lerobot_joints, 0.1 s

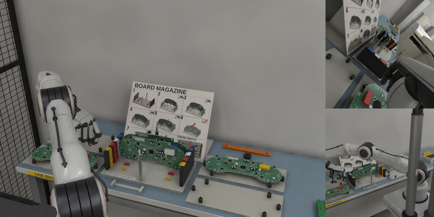R joints -41 65 43 -70 129 83, 606 349 83, -14 -2 -99, 1 -100 1, 29, tips 23 31 156, 23 102 158, 9 62 106, -14 57 94, -30 55 84. Torso joints 557. Base. Camera -508 -430 920, 83 31 -45, 35 -94 -1
{"j1.pos": -40.9, "j2.pos": 64.9, "j3.pos": 43.0, "j4.pos": -69.8, "j5.pos": 128.6, "j6.pos": 83.0, "grip.pos": 22, "thumb_x.pos": 23.0, "thumb_y.pos": 31.2, "thumb_z.pos": 155.7, "index_x.pos": 23.2, "index_y.pos": 101.7, "index_z.pos": 157.6, "middle_x.pos": 9.2, "middle_y.pos": 62.0, "middle_z.pos": 105.6, "ring_x.pos": -13.7, "ring_y.pos": 56.7, "ring_z.pos": 93.8, "little_x.pos": -30.0, "little_y.pos": 55.3, "little_z.pos": 84.2, "t1.pos": 556.6, "forward.pos": 0.0, "left.pos": 0.0, "turn_left.pos": 0.0}

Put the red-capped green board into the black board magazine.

{"j1.pos": -41.0, "j2.pos": 64.7, "j3.pos": 43.5, "j4.pos": -69.4, "j5.pos": 128.1, "j6.pos": 83.3, "grip.pos": 21, "thumb_x.pos": 23.1, "thumb_y.pos": 31.2, "thumb_z.pos": 155.6, "index_x.pos": 23.2, "index_y.pos": 101.9, "index_z.pos": 157.7, "middle_x.pos": 9.2, "middle_y.pos": 61.9, "middle_z.pos": 105.5, "ring_x.pos": -13.7, "ring_y.pos": 56.6, "ring_z.pos": 93.8, "little_x.pos": -30.0, "little_y.pos": 56.1, "little_z.pos": 83.3, "t1.pos": 556.6, "forward.pos": 0.0, "left.pos": 0.1, "turn_left.pos": 0.0}
